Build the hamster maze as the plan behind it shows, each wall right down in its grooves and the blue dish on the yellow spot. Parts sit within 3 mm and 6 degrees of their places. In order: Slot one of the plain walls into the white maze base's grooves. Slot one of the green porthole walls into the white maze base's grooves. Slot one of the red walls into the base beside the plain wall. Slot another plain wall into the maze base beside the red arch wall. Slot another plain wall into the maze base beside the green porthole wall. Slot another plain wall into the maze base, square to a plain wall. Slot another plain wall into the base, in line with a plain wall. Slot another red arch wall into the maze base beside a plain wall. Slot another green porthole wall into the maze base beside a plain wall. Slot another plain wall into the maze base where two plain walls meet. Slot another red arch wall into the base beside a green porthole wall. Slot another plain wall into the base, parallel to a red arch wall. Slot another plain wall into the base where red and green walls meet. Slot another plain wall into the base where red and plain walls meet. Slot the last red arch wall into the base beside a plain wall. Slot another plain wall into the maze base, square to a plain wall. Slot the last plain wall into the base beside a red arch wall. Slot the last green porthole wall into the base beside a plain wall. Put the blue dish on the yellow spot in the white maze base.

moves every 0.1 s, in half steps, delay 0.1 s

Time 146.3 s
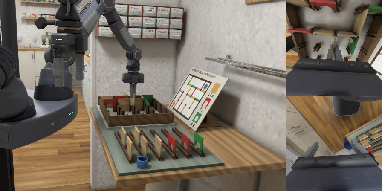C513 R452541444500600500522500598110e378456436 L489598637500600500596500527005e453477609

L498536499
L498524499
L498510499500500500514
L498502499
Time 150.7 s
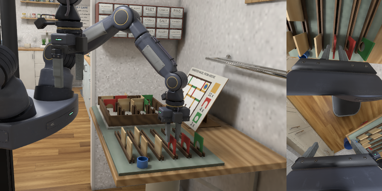C513 R452541443500600500522500598110e378456436 L532608511500600500596500527027e483495540

hold
hold
L499498502500500500473
hold
hold
L497500501
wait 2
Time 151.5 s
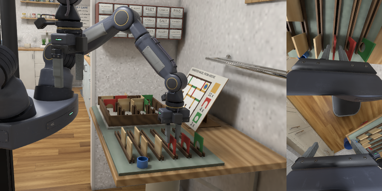C513 R452541443500600500522500598110e378456436 L532608511499600500596500527027e483496540

hold
hold
hold
hold
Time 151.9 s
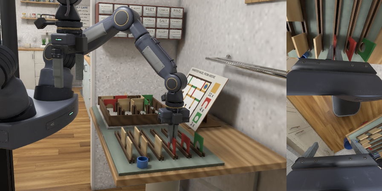C513 R452541443500600500522500598110e378456436 L532608511500600500596500527005e483496540

L499490502
L499476502
L498450503500494500500
L495420509500486500500
L493404524500476500500
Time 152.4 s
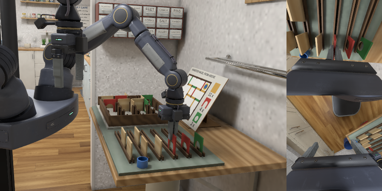C513 R452541443500600500522500598110e378456436 L532601512500600500596500529005e480489542

L488404548500470500500
L480424574500466500500
L473450593500466500500
L471476604500464500500
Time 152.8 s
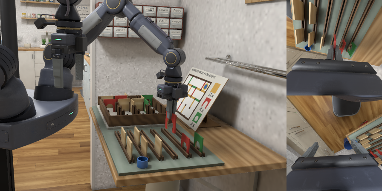C513 R451541443500600500522500598110e378456436 L528583525500600500585500552005e471476552

L470492610500462500500
L470498610500462500500
L470500610502462501500
L470498610502462501500
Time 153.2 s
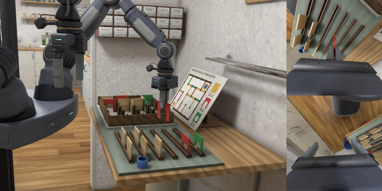C513 R452541443500600500522500598110e378456436 L523582546500600499570500571005e466470563

L471498608500462500500
L470500610500462500500
L469500612500460500500
L469500607500460500500
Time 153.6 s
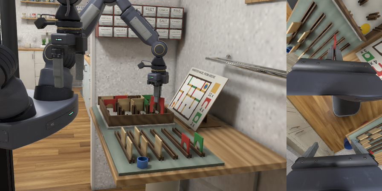C513 R452541443500600500522500598110e378456436 L517582569500600500547500588005e461467573

L469498607500460500500
L470498610502462501500
L471498608502462501500
L471498608500464500500
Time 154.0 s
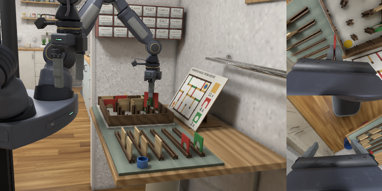C513 R452541443500600500522500598110e378456436 L511582592500600500520500598005e458467581

L469500612500462500500
L468500609500464500500
L468500609500464500500
L472502595500468500500
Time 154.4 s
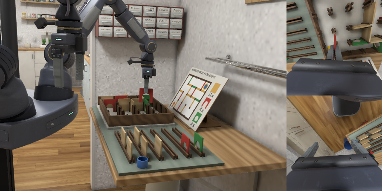C513 R452541443500600500522500598110e378456436 L505582615500600499493501600005e457469589

L477506579502468501500
L486510552503476499500
L494512522501488498500
L495512504
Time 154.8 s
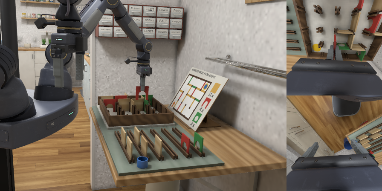C513 R452541444500600500522500598110e378456436 L502584630500600500474500596005e459472593

L497508498500500500500
hold
hold
hold
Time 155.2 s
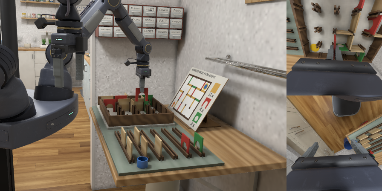C513 R452541444500600500522500598110e378456436 L502586630500600500473500596005e459472594

L498502499
L498510499
L498518499
L498524499
L498530499
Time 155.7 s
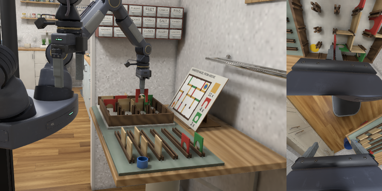C513 R452541444500600500522500598110e378456436 L502589630500600500473500596005e461474594

L498534499
L497540498
L498546499
L498548499
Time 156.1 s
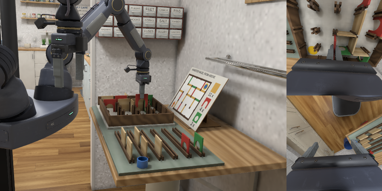C513 R452541444500600500522500598110e378456436 L502598630500600500473500596005e465479596

L498540499
L497530501
L498516499
L498506499500500500514
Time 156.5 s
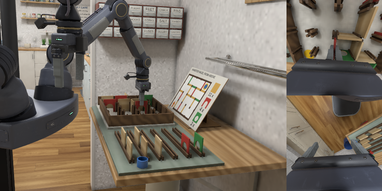C513 R452541444500600500522500598110e378456436 L502605630500600500473500596005e468483598

hold
hold
hold
hold
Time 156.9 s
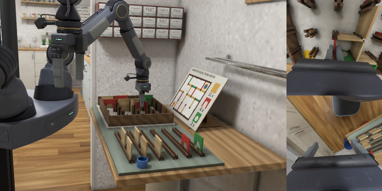C513 R452541444500600500522500598110e378456436 L502606630500600500473500596019e469483598

hold
hold
hold
L498496499500500500508
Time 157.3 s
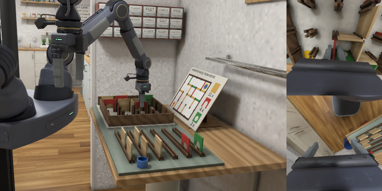C513 R452541444500600500522500598110e378456436 L502606630500600500473500596019e469483598

L498484499
L498468499
L497454494501506498500
L494450483501514498500
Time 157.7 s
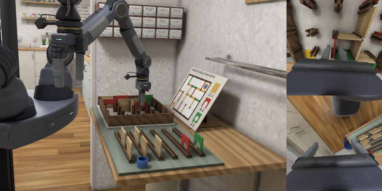C513 R452541444500600500522500598110e378456436 L502601630500600500474500596027e466480597

L491458455500524500500
L486474429500532500500
L486488410500536500500
L483494406500536500500
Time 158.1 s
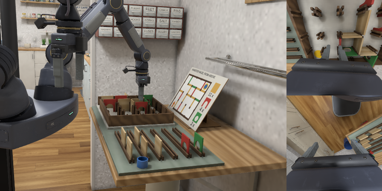C513 R452541444500600500522500598110e378456436 L500594619500600500492500600027e460472591

L483498406500536500500
L485498408500536500500
L484500405499538502500
L484498405499540502500
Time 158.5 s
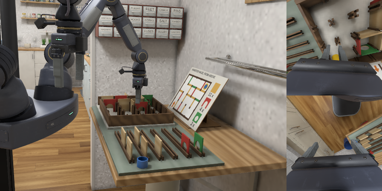C513 R452541443500600500522500598110e378456436 L497594599500600500519500598027e458468585

L483498406500540500500
L483498406500540500500
L481500405500540500500
L484500405498540499500
